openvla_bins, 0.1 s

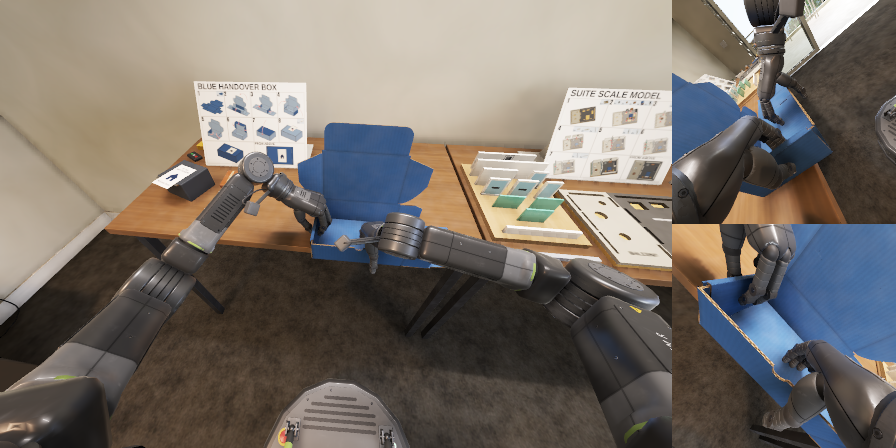R 88 80 608, 1 68 73, -13 -72 68, 80, tips 15 -1 124, 21 94 125, 4 94 125, -12 95 122, -28 95 107. L -53 17 620, 15 67 73, -98 1 19, 5, tips 16 -34 125, 23 -54 123, 7 -54 123, -10 -44 56, -22 -42 51. Base. Head 4 43. Camera 1326, -1 -67 -74

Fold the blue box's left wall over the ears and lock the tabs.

128 128 128 128 128 128 207 128 128 128 128 128 128 128 128 128 128 128 128 128 128 128 129 129 129 128 127 128 0 128 128 128 128 128 128 128 128 128 128 128 128 128 128 128 128 128 128 128 128
